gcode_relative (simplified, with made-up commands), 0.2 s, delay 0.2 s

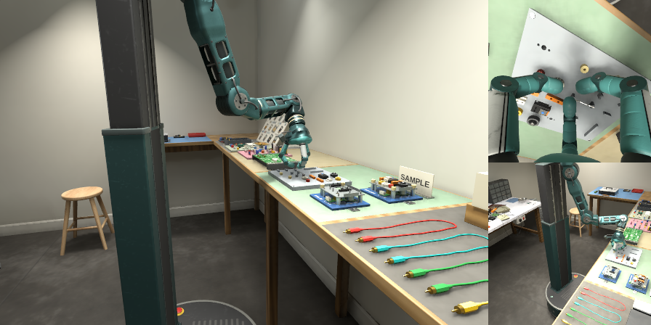R 406 134 44, 0 0 -100, -17 99 0, 20, tips 0 -18 137, 16 9 136, -15 9 136. Base. Camera 154 -867 277, 5 98 -20, 100 -6 -2

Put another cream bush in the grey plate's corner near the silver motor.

G91 G1 X-13.7 Y21.0 Z-9.5 A0.0 B-0.1 C2.1 S19.6
